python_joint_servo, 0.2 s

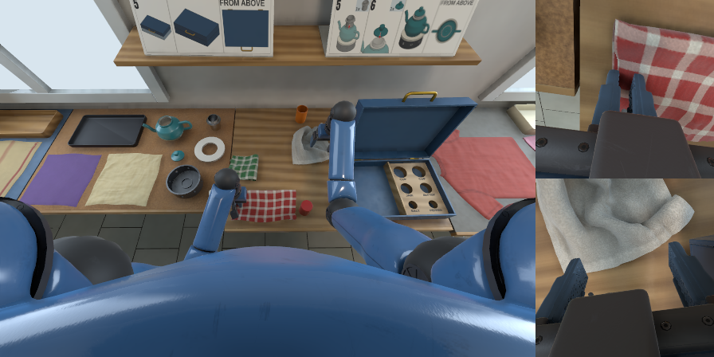R joints 3 24 92 1 -103 -3, 608 -240 110, 21 0 -98, 0 -100 0, 90. L joints -17 -8 115 0 -107 17, 367 128 14, 0 -1 -100, 0 -100 1, 14. Torso joints 678. Base. Head 0 63. Camera 93 0 784, 45 0 -89, 0 -100 0
right.servo_j([0.052, 0.412, 1.604, 0.014, -1.806, -0.049])
right.gripper.move(0.090)
left.servo_j([-0.291, -0.140, 2.013, 0.008, -1.874, 0.293])
left.gripper.move(0.014)
torso.move(0.678)
base.move(0.000, 0.000, 0.000)
head.move(0.002, 1.099)

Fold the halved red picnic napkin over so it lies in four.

right.servo_j([0.052, 0.414, 1.603, 0.015, -1.806, -0.049])
left.servo_j([-0.301, -0.139, 2.002, 0.008, -1.864, 0.303])
left.gripper.move(0.007)
